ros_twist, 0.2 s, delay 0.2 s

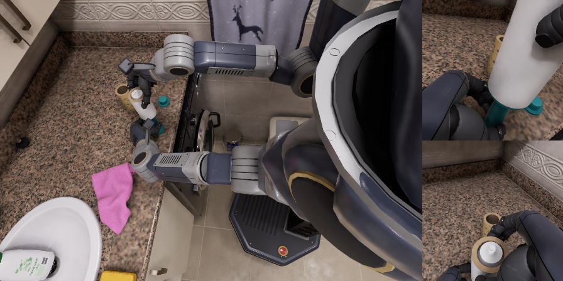R 541 -5 1076, 29 38 -88, 81 -59 2, 52, tips 15 14 124, 24 80 126, 7 81 126, -10 43 56, -22 42 51. L 544 -4 926, -1 -79 -61, -100 1 0, 19, tips 15 -30 124, 23 -63 125, 7 -64 125, -10 -43 56, -22 -42 51. Base. Camera 157 291 1595, 23 -39 -89, -93 -35 -9

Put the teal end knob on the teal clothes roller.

right_twist: {linear: {x: 0.013, y: -0.046, z: 0.126}, angular: {x: -0.12, y: -0.03, z: 0.36}}
right_gripper: {position: 0.068}
right_thumb: {thumb_x: 0.000, thumb_y: 0.000, thumb_z: 0.000}
right_index: {index_x: 0.000, index_y: 0.000, index_z: 0.000}
right_middle: {middle_x: 0.000, middle_y: 0.000, middle_z: 0.000}
right_ring: {ring_x: 0.000, ring_y: -0.001, ring_z: 0.008}
right_little: {little_x: 0.000, little_y: -0.003, little_z: 0.012}
left_twist: {linear: {x: 0.000, y: 0.000, z: 0.000}, angular: {x: 0.00, y: 0.00, z: 0.00}}
left_gripper: {position: 0.004}
left_thumb: {thumb_x: -0.007, thumb_y: 0.001, thumb_z: 0.000}
left_index: {index_x: 0.000, index_y: 0.000, index_z: 0.000}
left_middle: {middle_x: 0.000, middle_y: 0.000, middle_z: 0.000}
left_ring: {ring_x: 0.000, ring_y: 0.000, ring_z: 0.000}
left_little: {little_x: 0.000, little_y: 0.000, little_z: 0.000}
cmd_vel: {linear: {x: 0.000, y: 0.000}, angular: {z: 0.00}}
